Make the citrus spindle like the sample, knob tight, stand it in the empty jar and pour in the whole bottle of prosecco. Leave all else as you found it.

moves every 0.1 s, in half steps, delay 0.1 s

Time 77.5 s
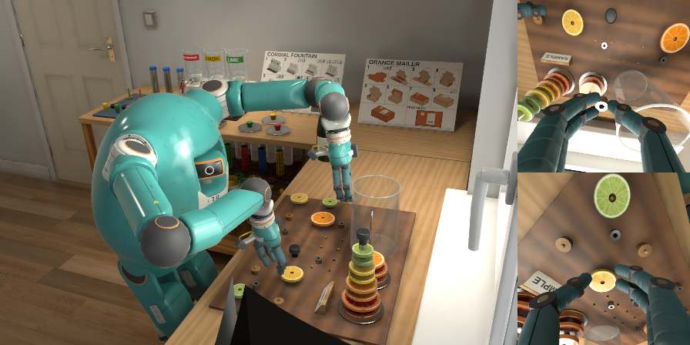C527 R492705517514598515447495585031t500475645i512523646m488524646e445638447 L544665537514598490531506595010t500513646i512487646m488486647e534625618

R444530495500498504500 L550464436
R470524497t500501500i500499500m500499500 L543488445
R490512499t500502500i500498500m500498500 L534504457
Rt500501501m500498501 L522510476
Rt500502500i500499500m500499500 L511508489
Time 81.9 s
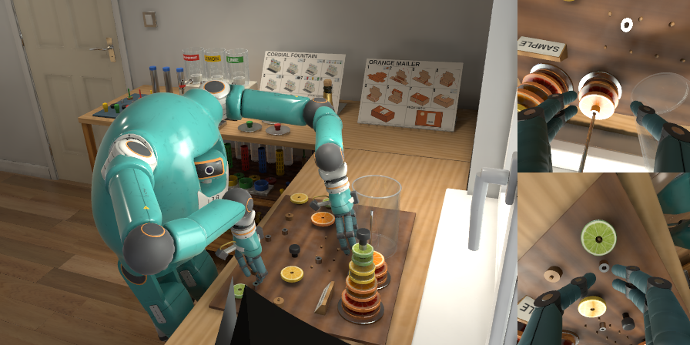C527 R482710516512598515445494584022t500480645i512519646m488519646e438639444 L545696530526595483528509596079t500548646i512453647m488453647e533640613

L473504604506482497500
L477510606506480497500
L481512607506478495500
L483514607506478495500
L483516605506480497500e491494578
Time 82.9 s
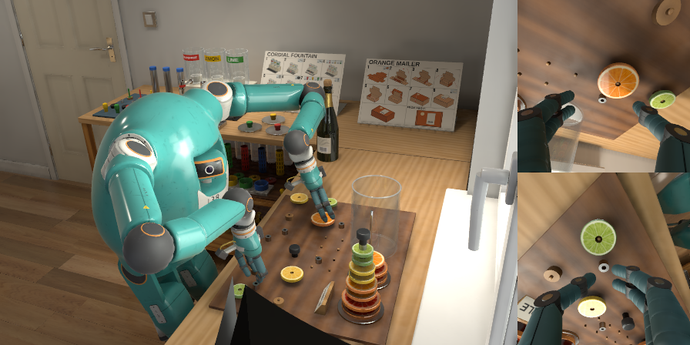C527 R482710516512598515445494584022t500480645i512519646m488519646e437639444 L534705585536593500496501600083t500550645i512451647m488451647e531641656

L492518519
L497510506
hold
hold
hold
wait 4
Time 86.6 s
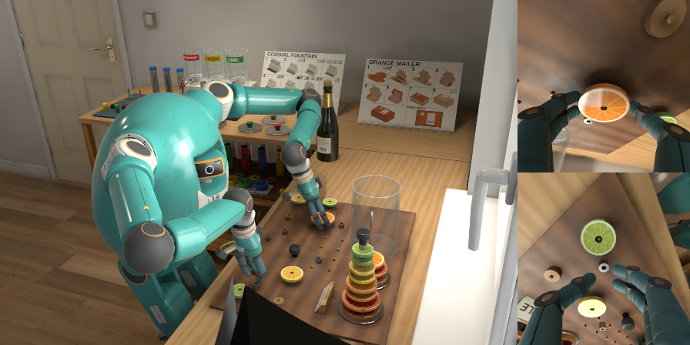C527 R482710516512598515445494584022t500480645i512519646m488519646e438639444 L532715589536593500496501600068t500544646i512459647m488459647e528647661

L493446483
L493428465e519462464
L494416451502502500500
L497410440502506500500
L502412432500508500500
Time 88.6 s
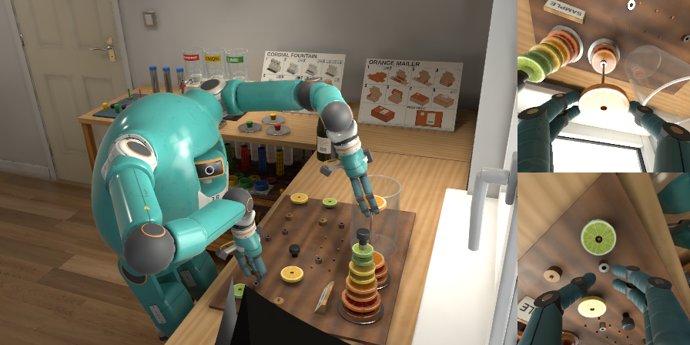C527 R482710516512598515445494584022t500480645i512519646m488519646e438640444 L554664521535593495513500599067t500544646i512460647m488459647e528620598

L502502500
hold
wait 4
R500506500 L500504500
R500514500 L498510500
R500526500 L498516498
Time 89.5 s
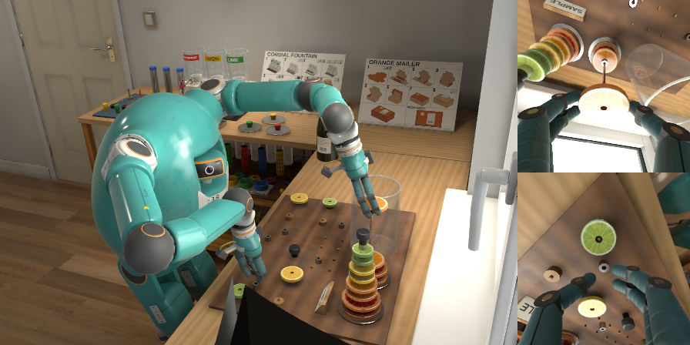C527 R482711516512598515445494584022t500480645i512519646m488519646e438640444 L555665521536593495513500599067t500544646i512460647m488459647e527621598

R500534500 L500522498
R500530500 L500530500
R500518500t500504500i500497500m500496500 L498540502500502496500
R500508500i500496500 L498556500499502492500
Rt500504500m500496500 L500574500499500490500
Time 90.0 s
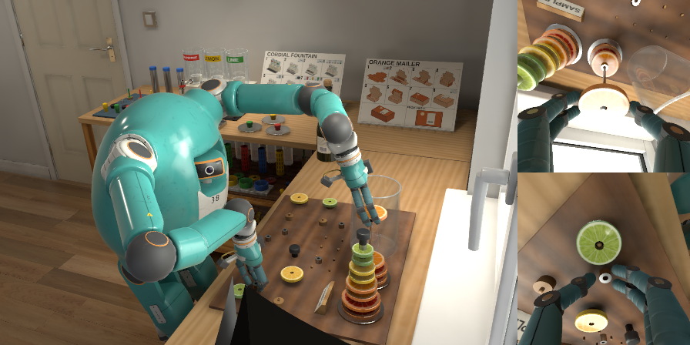C527 R482718516512598515445494584021t500481645i512519646m488519646e438644445 L554672521537593495514500599067t500544646i512460647m488459647e528625598

Rt500504500i500496500m500496500 L498586500499500492500
Rt500504500i500496500m500496500 L498590500499500494500e500544502
Rt500504500m500496500 L500582502e498538500
Rt500499500i500496500m500501500 L500566500t500497500
Ri500496501m500501500 L500542500t500499500i500501500m500501500
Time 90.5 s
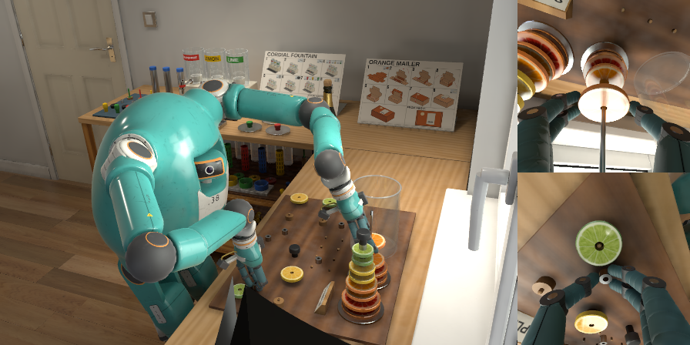C527 R482718516512598515446494584011t500486646i512514646m488514647e438645445 L554694521543590494514500599067t500544646i512460647m488459647e528636599

Rt500501499i500501500m500498499 L500520500t500501500i500499500m500499500
Rt500505499i500500499m500496499 L500506500t500502500i500498500m500498500
Ri500499499 Lt500504500i500496500m500496500
Rt500504499 Lt500505500i500495500m500495500
Rm500496499 Lt500506500i500492500m500493500
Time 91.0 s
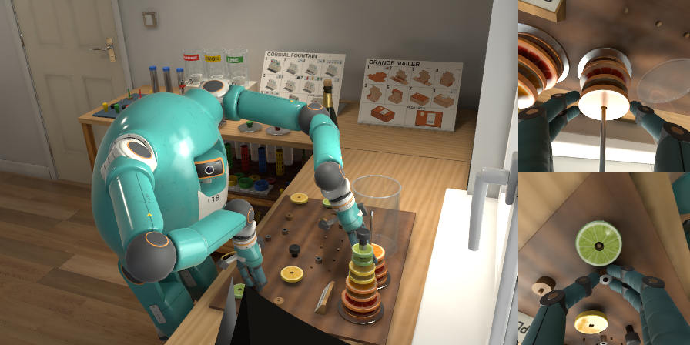C527 R482718516512598515446494584010t500487645i512513646m488515647e438645445 L554700521543590494514500599071t500545646i512458647m488457647e528639599

Rm500495499 Lt500504500m500494500
hold
hold
hold
L502498500
L500494500
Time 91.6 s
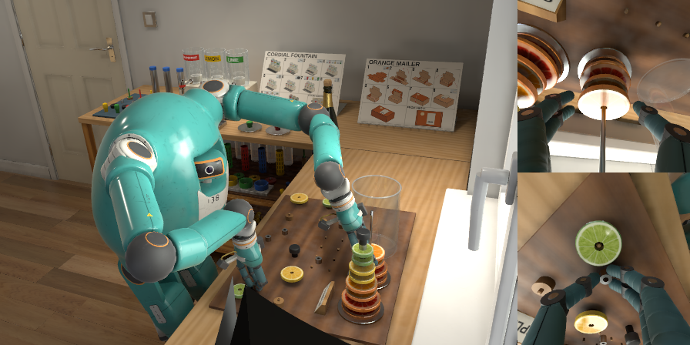C527 R482718516512598515445494584010t500487645i512512646m488514647e438645445 L554700521543590494514500599084t500551646i512450647m488450647e528639599

L492486503
R500500500 L479478508
R500496500 L464474523
R502490500 L455476538500502500500t500494500i500503500m500503500
R512476501 L456484550500508500500t500493500i500504500m500504500
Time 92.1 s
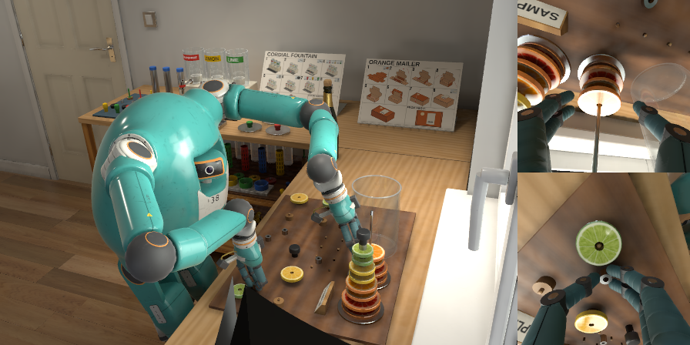C527 R482717516512598515446494584010t500486645i512512646m488514647e437644445 L549695524543590493514501599084t500551646i512450647m488450647e529637602

R526464502e520476504 L463494557502516500500m500504500
R548452504498504500500e533470509 L469500562504526502500t500498500i500504500m500504500
R566444506500506500500e543472516 L473504562504532502500i500504500m500504500
R580436507500508500500 L477502560502536502500
R584436507500512500500 L479508560504538502500t500501500i500501500e507490577
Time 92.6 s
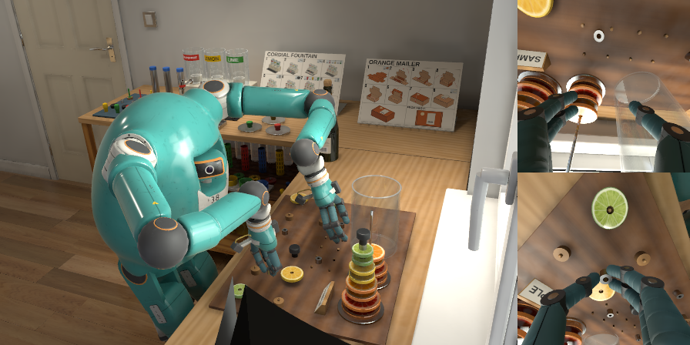C527 R493705517512598514448494585010t500486645i512512646m488514647e444638446 L540694540541590486535499594072t500545646i512456647m488456647e534635619

R586432507500514498500 L483502555504538500500t500498500i500503500m500503500
R584434507500516500500 L483502553504536502500t500499500i500501500m500501500
R584436507500518500500 L483506553504536502500t500497500i500503500m500502500
R586436507500518500500 L486504551502538502500t500499500i500500499m500499500
R586434507500518498500 L486504549504538502500
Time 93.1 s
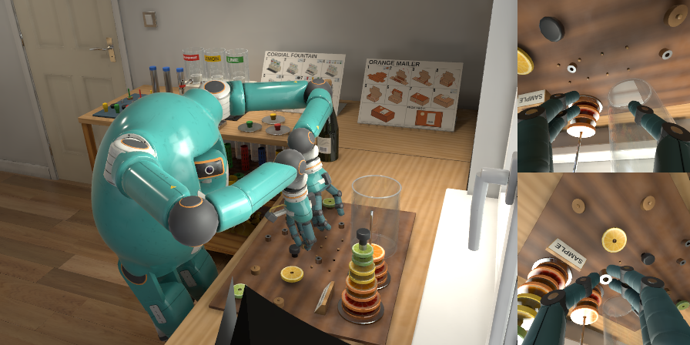C527 R516687518514598512461494592010t500486645i512512646m488514647e458632454 L535695555533591475565497576069t500544646i512458647m488458647e535633639

R586436507500518498500 L488504547504536500500i500499500m500499500
R586436505498516500500 L488504547502536500500
R586438507498514500500 L488504547502538502500
R586438507500512498500 L488504545504538502500
R582442507500508498500 L488504545504536502500
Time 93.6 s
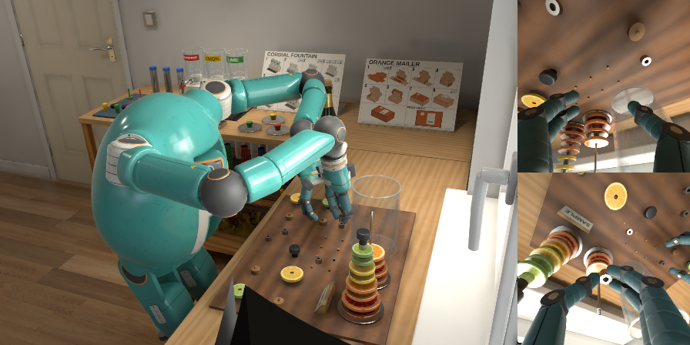C527 R540670520516598510475494597010t500486645i512512646m488514647e472624466 L531696568522592468588496548069t500543646i512457647m488457647e531630658

R570452504 L490504545504536502500
R556464505 L490504545502538500500
R534480503 L490504545502538500500
R516492501 L488506547504538500500
R506498499500502500500 L488506547504538502500
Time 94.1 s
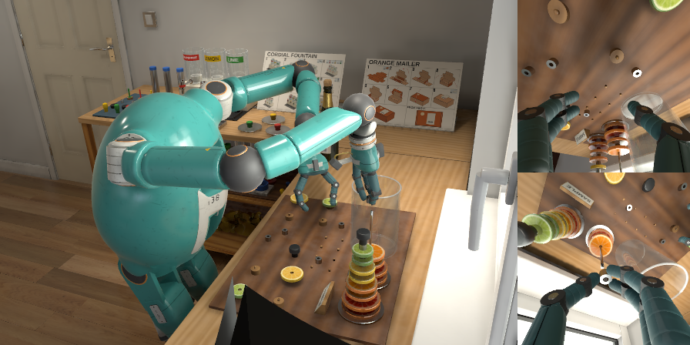C527 R555660522516598510477494597010t500486645i512512646m488514647e481618479 L528697580510593465599495515069t500543646i512457647m488457647e524626672

L490504547504538502500
L490504547504538500500
L488506549502538500500
L488508551502538502500
L489508553504538502500
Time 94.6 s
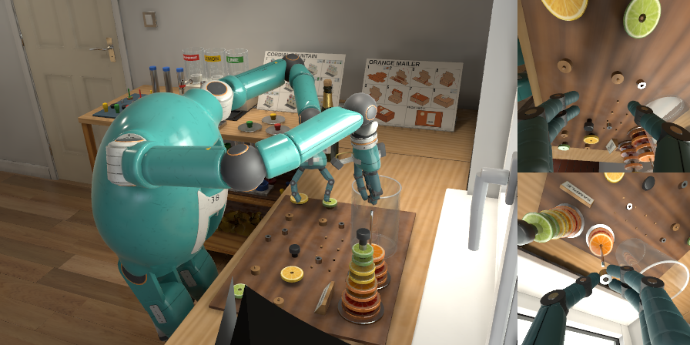C527 R555660521516598510478494597010t500486645i512512646m488514647e482618480 L525699593497594467598496480069t500543646i512457647m488457647e516623683

L489510555504538500500
L487510557504538500500
L485510561504536500500
L485512563502534502500
L485516563502526502500
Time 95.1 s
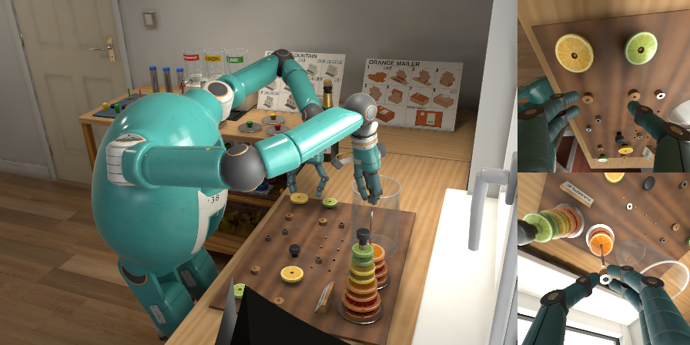C527 R555660521516598510478494597010t500486645i512512646m488514647e482618480 L521701609486595473585498448069t500543646i512457647m488457647e508620691

L487520563502518500500
L485526557
L488528547
L491522529
L497512512
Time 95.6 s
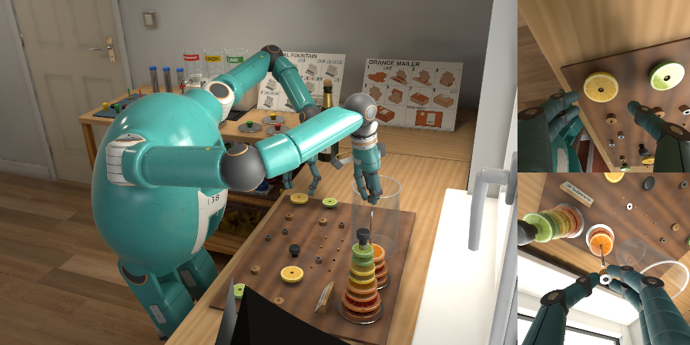C527 R555660521516598510478494597010t500486645i512512646m488514647e482618480 L518708624482595476579499439069t500543646i512457647m488457647e499617697

L500506502
hold
hold
R500500500
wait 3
R500504500 L498506500
R502512500 L498512500500502500500
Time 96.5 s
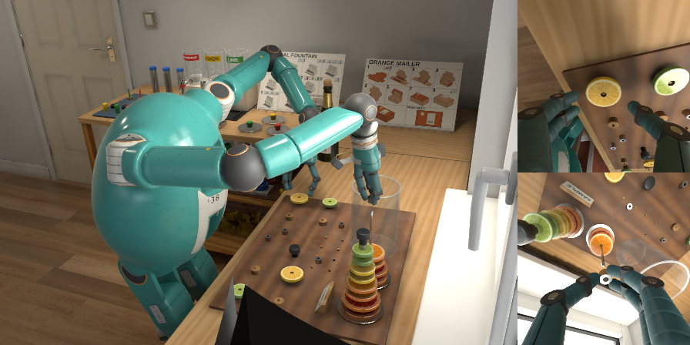C527 R555660521516598510478494597010t500486645i512512646m488514647e482618480 L518709625482595476579499439069t500543646i512457647m488457647e499617698

R502522498 L500524500
R504528498 L502534500e515510493
R502526500 L500530500
R500522500 L500516498t500496500i500504500m500504500
R500522500502500498500 L500506500i500505500m500505500
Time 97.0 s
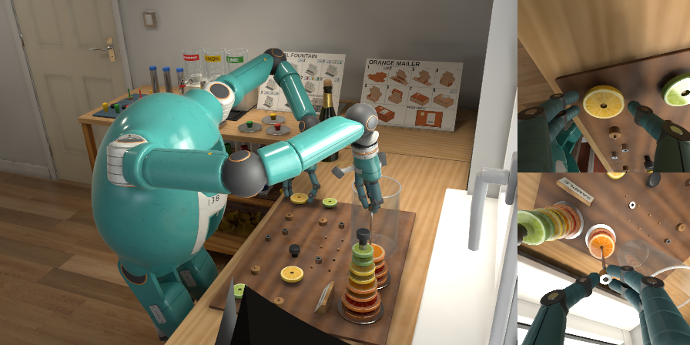C527 R556666521516598510478494597010t500486645i512512646m488514647e482621480 L518716624482595476579499438069t500543646i512457647m488457647e502620696

R498532500502500496500 Lt500495500
R498550498505500492500 Lt500495500i500505500m500505500
R498566498509500489500 Lt500495500i500505500m500505500
R498580498509500489500 Lt500495500i500505500m500505500
R498584498507500491500 Lt500499500i500505500m500501500
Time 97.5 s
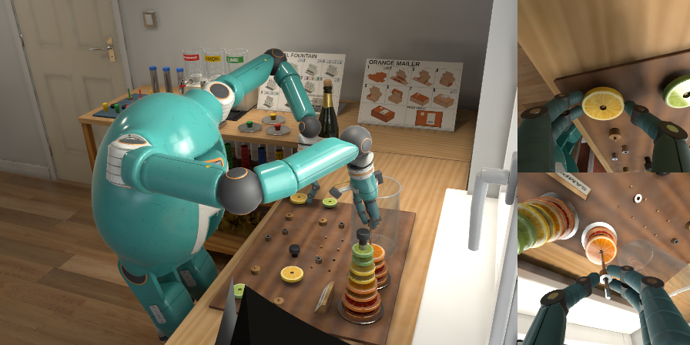C527 R555679521522596515477491597010t500486645i512512646m488514647e479628475 L518716624482595476579499438056t500537646i512464647m488464647e502620696

R500578500504500494500 Li500501500
R500564500t500502500i500500499 Lt500496499i500502499m500503499
R500540502t500501500i500500499m500499500e498514500 Lt500495499
R500520500t500499500i500501500m500501500
Rt500498500i500502501m500503500 Li500502500
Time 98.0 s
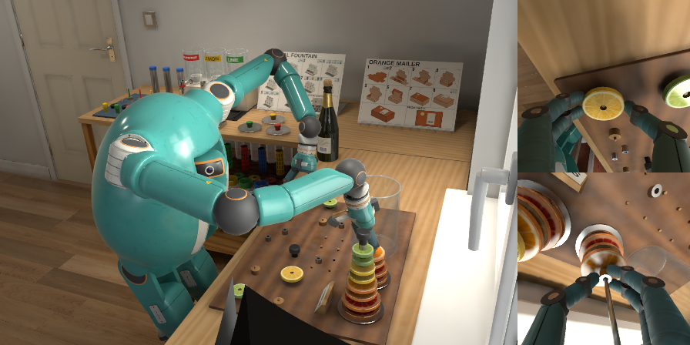C527 R556696521526595517477489597010t500486646i512512646m488514647e477638472 L518716624482595476579499438054t500536646i512465646m488465646e502620696

Rt500497500i500504501m500504500
R500500500t500496500i500505501m500505500
Rt500495499i500505500
Ri500504500m500502499
Rt500498500
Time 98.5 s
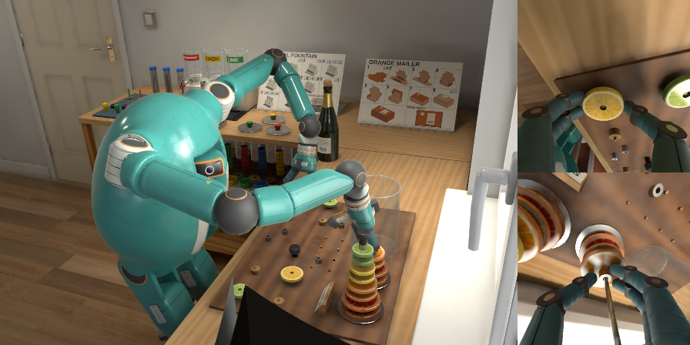C527 R556696521526595517477489597020t500481645i512517647m488520647e477638472 L518716624482595476579499438054t500536646i512465647m488465646e502620696

Rt500499500
R500498500 L500496500
R498494500t500496500i500505500m500504500 L500488498
R488486501t500487500i500513500m500512500 L503468490
R474480504t500479500i500521500m500520500 L506450478
R449478510498498500500t500481500i500520500m500520500 L510440459500496500500
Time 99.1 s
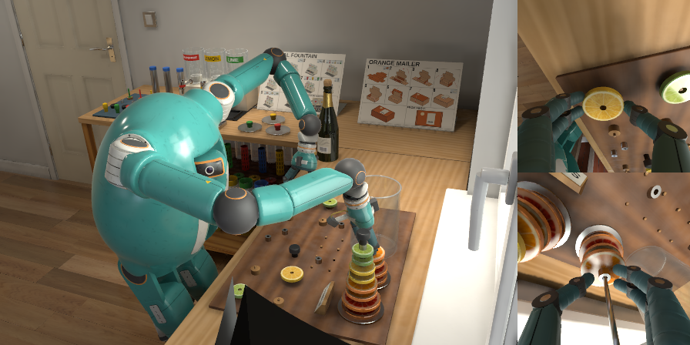C527 R554695521526595517477489597030t500476645i512523647m488523647e476638471 L518713624482595476579499439054t500535646i512465647m488465646e501619696

R424482516496496502500t500487500 L515436443500488500500
R406494514494492503500m500507500 L517440439500478502500
R397508509491488507500 L517448441500468502500
R395522503489486507500 L515456443500462500500
R398536497489484507500 L515458447500462500500
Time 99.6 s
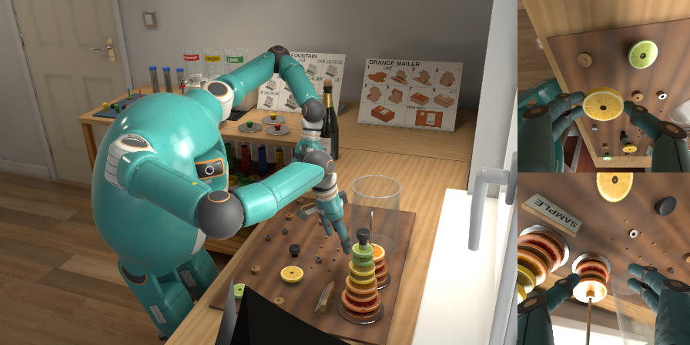C527 R534692524523596513472493596068t500457646i512542647m488542647e469635462 L521697610486595473588500452054t500535646i512465647m488465646e506617692

R404550494491486507500 L514462449498462500500
R414556493491488507500e470514477 L516466451498462500500e524490474
R430552496 L516468453500462500500
R450542500498496502500 L516470455500460500500
R470532501 L514474455500460500500
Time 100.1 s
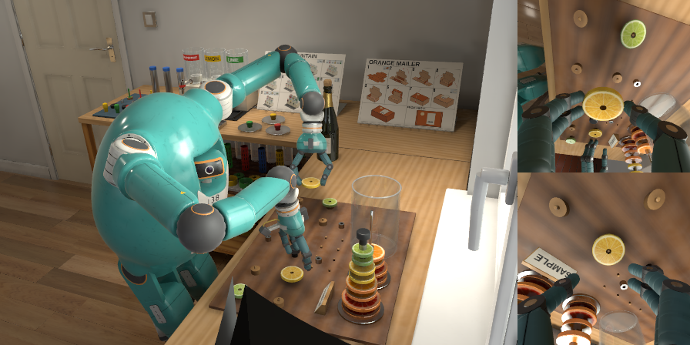C527 R509704523517598508462500592069t500456646i512542647m488542647e460638456 L525687596496595470599499485054t500535646i512465647m488465646e512615686

R486516501 L514472455500462500500
R496506500 L514474455500462500500
L514476455500462500500
L516476455498462500500
L516476455498462500500
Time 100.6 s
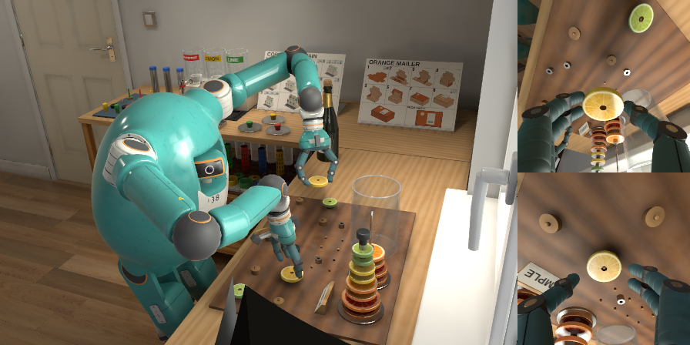C527 R505709523517598507461500592069t500456646i512542647m488542647e458641455 L529680584507595470598499521054t500535646i512465647m488465646e520615675

L514478457500462500500
L514478455500462500500e525484446
L516478455500462500500
L516478453500462500500
L516480453500462500500
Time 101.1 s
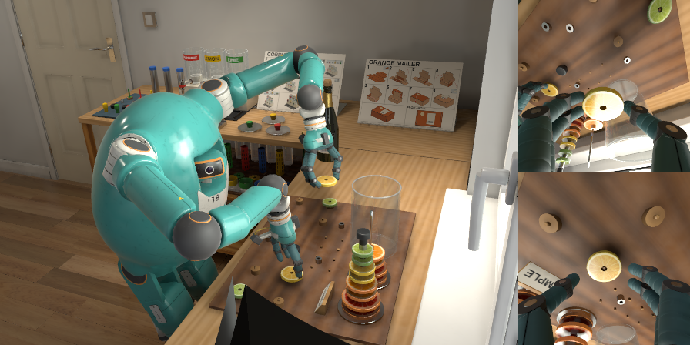C527 R505709523517598507461500592069t500456646i512542647m488542647e459641455 L534673572517595474584500554054t500535646i512465647m488465646e527612662

L518480453500460500500
L518480451500460500500
L518482449498462500500
L521482448498462500500
L523482446500462500500
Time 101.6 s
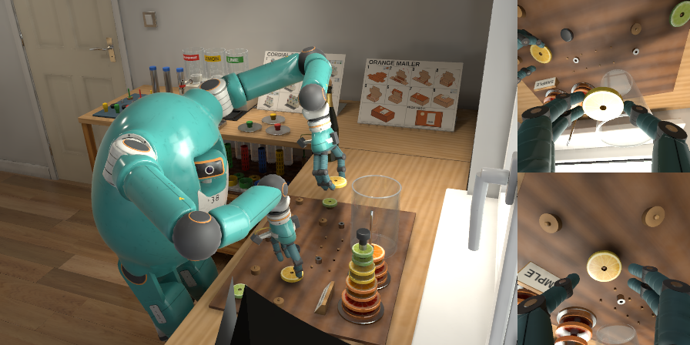C527 R505709523517598507461500592069t500456646i512542647m488542647e459641455 L538668559525595481559500581054t500535646i512465647m488465646e531609644

L523482442500462500500e501484422
L523484438500464500500e497484419
L528484434500464500500
L530488428500464500500
L535490423498474498500
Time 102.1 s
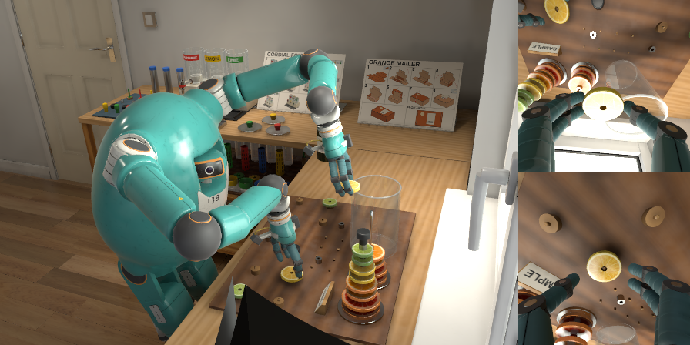C527 R505709523517598507461500592069t500456646i512542647m488542647e459641455 L545663543529595491527500596054t500535646i512465647m488465646e531606623

L537498419498486498500
L536504429500494498500
L529512442
L519512465
L509508485498500500500
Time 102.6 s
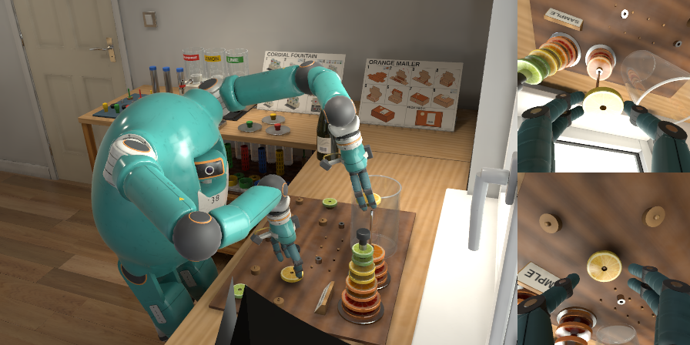C527 R505709523517598507461500592069t500456646i512542647m488542647e459641455 L554663523530595496514500599054t500535646i512465647m488465646e526609600

L504504496
L500502498
hold
hold
hold
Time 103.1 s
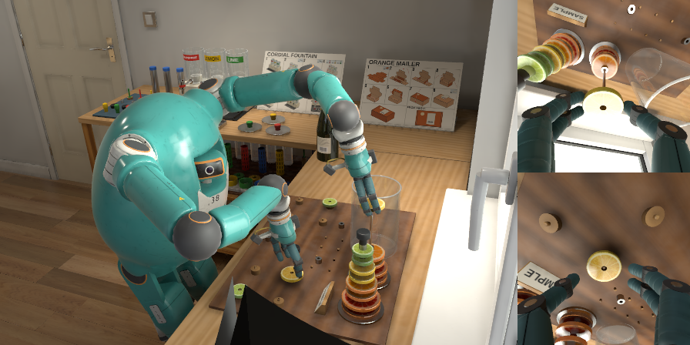C527 R505709523517598508461500592069t500456646i512542647m488542647e459641455 L555665521530595495514501599054t500535646i512465647m488465646e526611598

hold
hold
L500504502
L500508502
L502514502
L502520500
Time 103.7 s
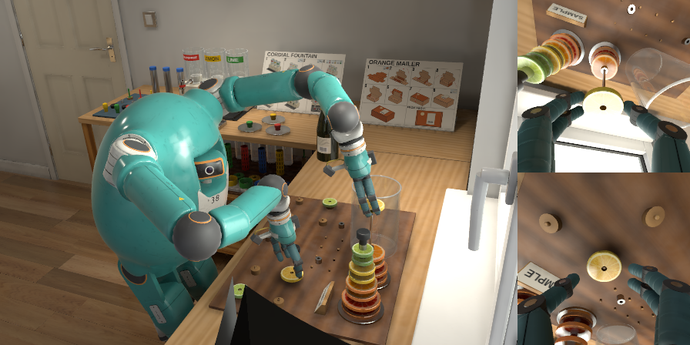C527 R505709523517598508461500592069t500456646i512542647m488542647e459641455 L555666521530595495514501599054t500535646i512465647m488465646e526611598

L500526500
L498530500e502508500
L498544500500500498500
L500560500500500496500
L500576500500500496500
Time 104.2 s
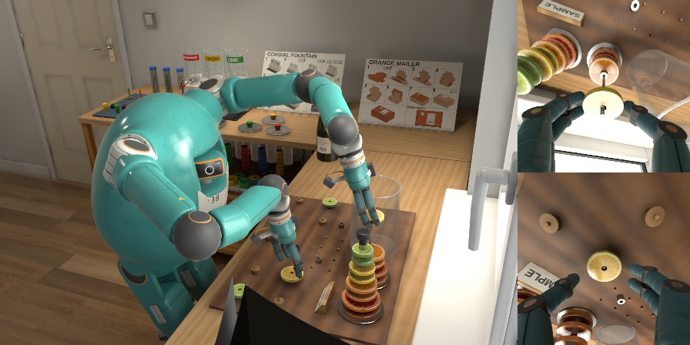C527 R505709523517598507461500592069t500456646i512542647m488542647e459641455 L555675521531595495514501599054t500535646i512465647m488465646e527614598

L500578500500500496500
L500568500
L500554500t500498500m500502500
L500536500t500499500i500501500m500501500
L500518500t500501500i500499500m500499500
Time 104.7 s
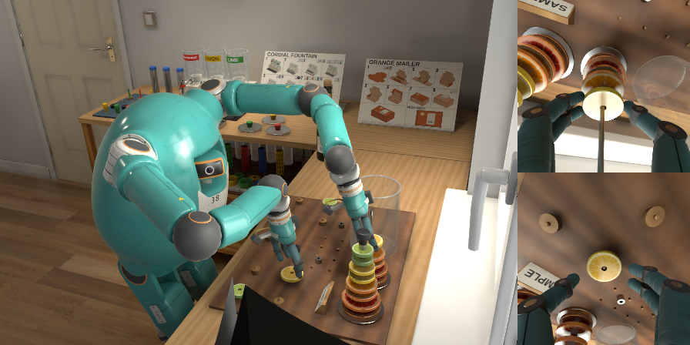C527 R505709523517598508461500592069t500456646i512542647m488542647e459641455 L555693521533594495514500599054t500536646i512465647m488465646e528624597

Lt500502500i500497500m500498500
Lt500504500i500496500m500496500
Lt500505500i500495500m500495500
Lt500507500i500494500m500494500
L500500500t500505500i500495500
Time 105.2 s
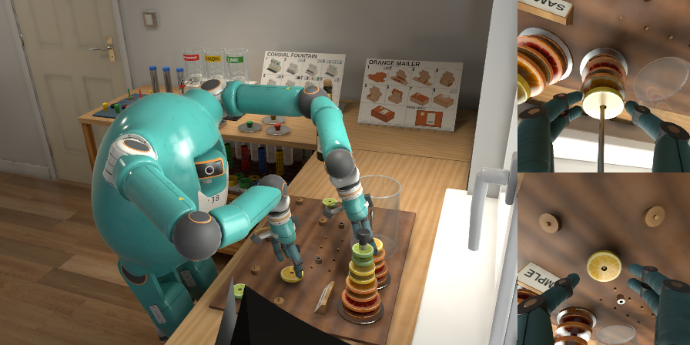C527 R505709523517598508461500592069t500456646i512542647m488542647e459641455 L555694521533594495514500599062t500540646i512461647m488461646e528626597

hold
L500496500e498490500
L496490502
L488484503
L475482512
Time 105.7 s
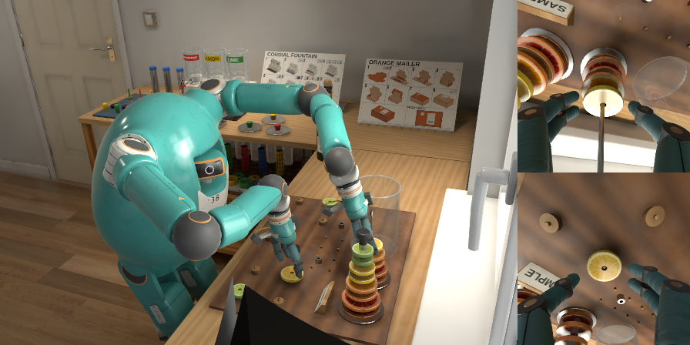C527 R505709523517598507461500592069t500456646i512542647m488542647e458641455 L554693521533594495514500599070t500544646i512457647m488457646e527624597

L457478530
L449484554500502502500t500493500i500508500m500508500
L453498576499506506500t500488500i500512500m500512500
L464512591499508508500t500488500i500512500m500512500
L478522598499508510500t500488500i500512500m500512500e518496598
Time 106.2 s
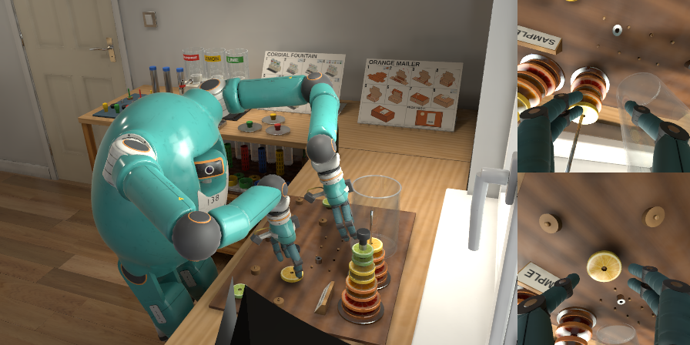C527 R505709523517598508461500592069t500456646i512542647m488542647e458641455 L543690535531595494517501599055t500536646i512465647m488465647e531620609

L489528601499510512500t500488500i500512500m500512500e513500602
L497532600499510512500t500488500i500512500m500512500e507508603
L503538601501510512500t500496499i500503500m500502500e499516602
L512534597499510510500t500497500i500502500m500502500e491512600
L514538596499510510500t500498500i500501500m500501500e486512593
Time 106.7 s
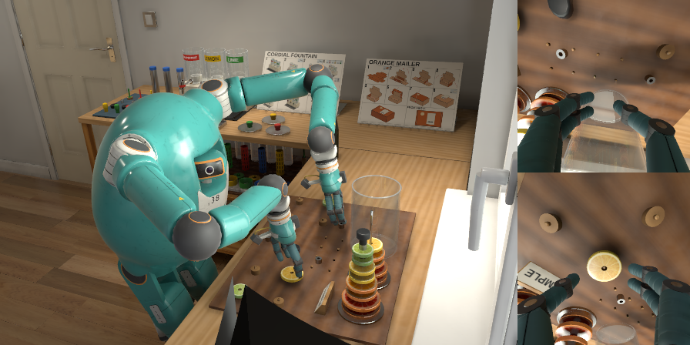C527 R505708523517598508461500592069t500456646i512542647m488542647e458641455 L542698562521597490525504597028t500522645i512478647m488478647e534621637

L516544592499508510500t500495499i500504499m500504499
L517540578499506506500t500499500i500501500m500501500
L511540561t500497499i500503499m500503499
L507530539t500501500i500501500m500501500
L504518520t500498500i500502500
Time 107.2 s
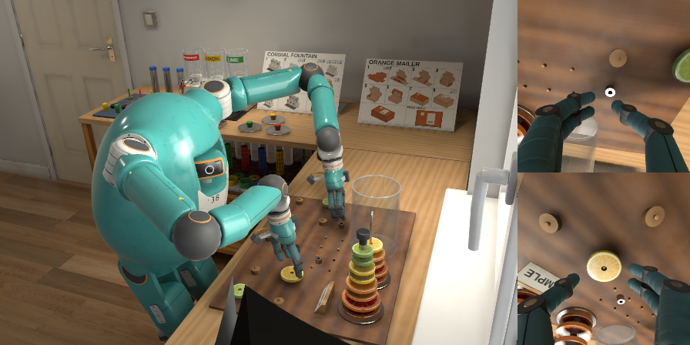C527 R505709523517598508461500592069t500456646i512542647m488542647e458641455 L546709583515598489530506595022t500519645i512480646m488480646e530625658

L501510508t500498500m500501500
Li500501500
Lt500502500i500499500
Li500499500
hold
hold
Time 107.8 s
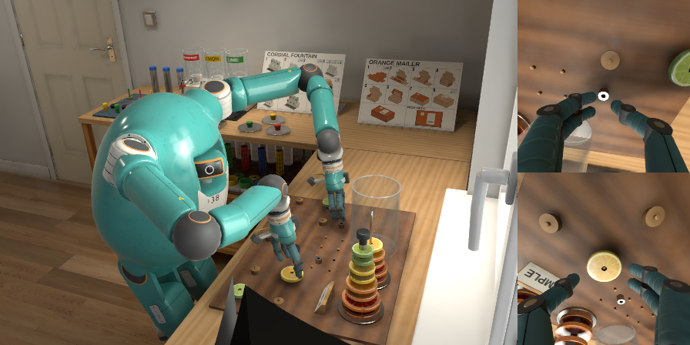C527 R505709523517598508461500592069t500456646i512542647m488542647e458641455 L546711584515598489530506595021t500519645i512481646m488481646e530626660

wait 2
L500506500
L502514500
L502526500
L502534498
L500528498502500500500
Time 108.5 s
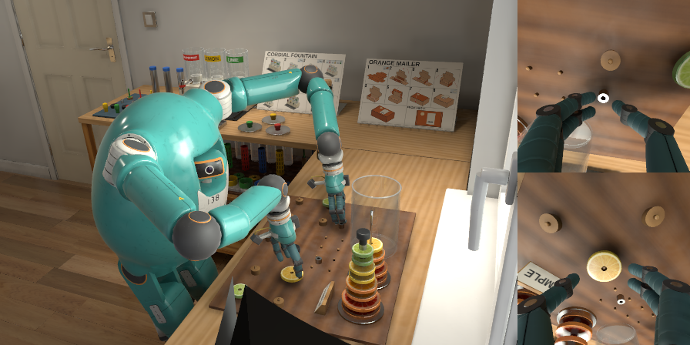C527 R505709523517598508461500592069t500456646i512542647m488542647e458641455 L546713584515598489530506595023t500520645i512481646m488481646e530628660

L500516500
L500508500500500500500
hold
Lm500499500
Lt500497500i500502500m500501500
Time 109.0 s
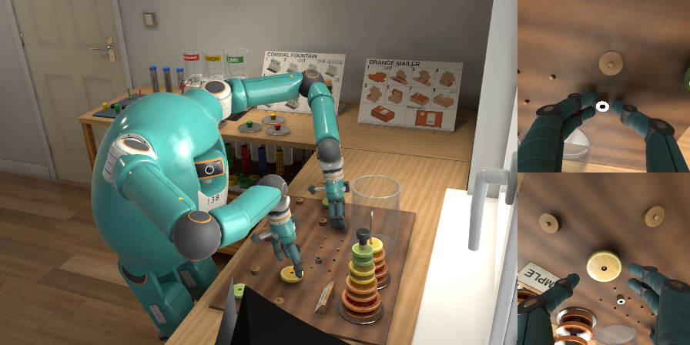C527 R505709523517598508461500592069t500456646i512542647m488542647e458641455 L546718584515598490530505595023t500521645i512481646m488481646e531630658

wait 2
Li500502500m500502500
Lt500498500
Li500502500m500502500
hold
Lt500498500i500502500m500502500
L502496502i500502500
L500488500
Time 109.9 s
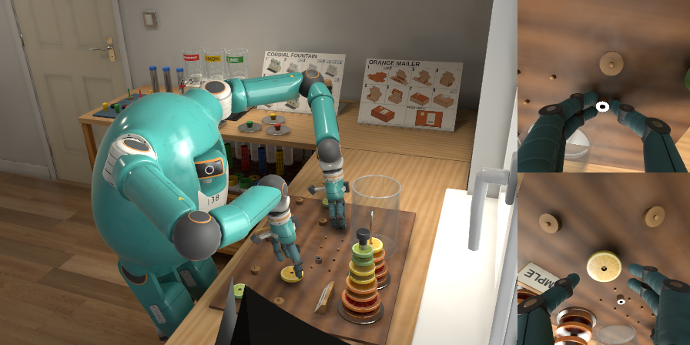C527 R505709523517598508461500592069t500456646i512542647m488542647e458641455 L546718584515598489530506595015t500516645i512484646m488484646e531630658

L497472490t500498500i500502500m500502500
L494454479i500502500e503472488
L492452473t500496501i500504501m500503501
L495474484i500504501m500503501
Lt500496500i500505500m500504500
